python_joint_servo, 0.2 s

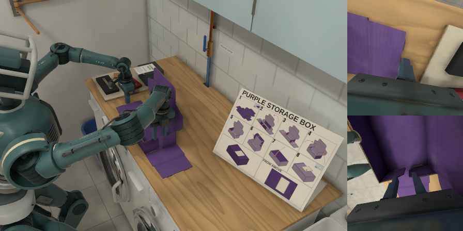R joints 112 20 -118 75 -62 79 -43, 527 -113 80, -6 1 -100, 100 0 -6, 36. L joints 99 44 -109 81 -81 79 -145, 535 277 12, 0 0 -100, 0 100 0, 0. Torso joints 339. Base. Camera 90 -1045 980, 38 70 -61, 88 -48 0
right.servo_j([1.950, 0.353, -2.057, 1.318, -1.073, 1.383, -0.752])
right.gripper.move(0.036)
left.servo_j([1.724, 0.766, -1.894, 1.409, -1.420, 1.381, -2.534])
left.gripper.move(0.000)
torso.move(0.339)
base.move(0.000, 0.000, 0.000)

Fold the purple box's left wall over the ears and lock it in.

right.servo_j([1.929, 0.354, -2.067, 1.323, -1.081, 1.370, -0.758])
right.gripper.move(0.037)
left.servo_j([1.715, 0.743, -1.894, 1.406, -1.422, 1.374, -2.514])
torso.move(0.338)
